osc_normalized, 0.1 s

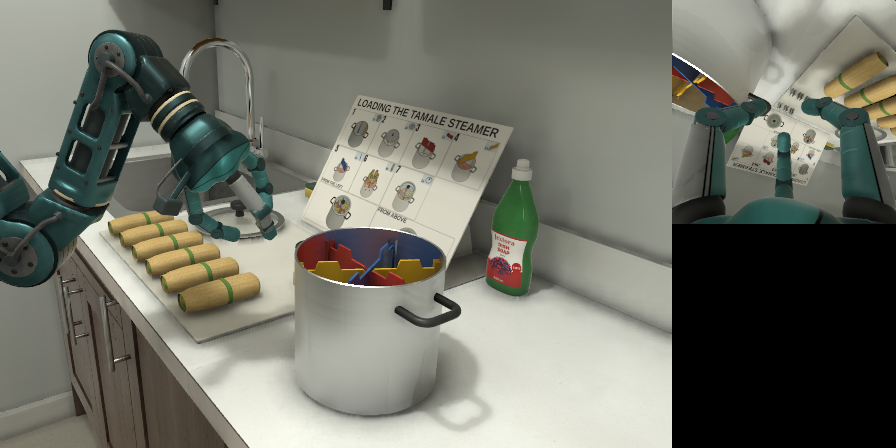R 124 -456 184, 34 -41 -85, 80 60 4, 48, tips 0 -32 153, 28 16 153, -27 16 152. Camera -593 -561 449, 94 0 -35, 1 -100 2

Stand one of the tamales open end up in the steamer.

[0.075, 0.095, -0.075, -0.038, -0.096, -0.087, 0.35, 0.000, 0.000, 0.000, 0.000, 0.000, 0.000, 0.000, 0.000, 0.000]
